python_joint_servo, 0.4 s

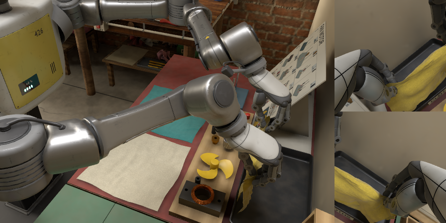R joints 87 43 -79 87 59 -65 71, 804 -83 152, 4 5 -100, 100 3 4, 0, tips 18 46 132, 25 61 135, 6 61 135, -11 56 131. L joints 84 44 -73 88 60 -65 61, 801 92 152, 3 -6 -100, -99 14 -3, 0, tips 18 -45 132, 25 -61 135, 7 -63 134, -11 -58 131. Torso joints 563. Base. Camera 786 -561 677, -30 72 -63, 92 39 1
right.servo_j([1.527, 0.746, -1.374, 1.526, 1.037, -1.135, 1.234])
right.gripper.move(0.000)
right.move_thumb(0.018, 0.046, 0.132)
right.move_index(0.025, 0.061, 0.135)
right.move_middle(0.006, 0.061, 0.135)
right.move_ring(-0.011, 0.056, 0.131)
left.servo_j([1.466, 0.763, -1.276, 1.530, 1.055, -1.128, 1.072])
left.gripper.move(0.000)
left.move_thumb(0.018, -0.045, 0.132)
left.move_index(0.025, -0.061, 0.135)
left.move_middle(0.007, -0.063, 0.134)
left.move_ring(-0.011, -0.058, 0.131)
torso.move(0.563)
base.move(0.000, 0.000, 0.000)

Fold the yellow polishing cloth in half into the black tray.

right.servo_j([1.525, 0.741, -1.374, 1.518, 1.038, -1.132, 1.229])
right.move_thumb(0.019, 0.060, 0.126)
right.move_index(0.023, 0.049, 0.130)
right.move_middle(0.006, 0.054, 0.132)
left.servo_j([1.465, 0.760, -1.276, 1.522, 1.057, -1.125, 1.065])
left.move_thumb(0.019, -0.060, 0.126)
left.move_index(0.023, -0.050, 0.131)
left.move_middle(0.006, -0.058, 0.132)
left.move_ring(-0.011, -0.057, 0.131)
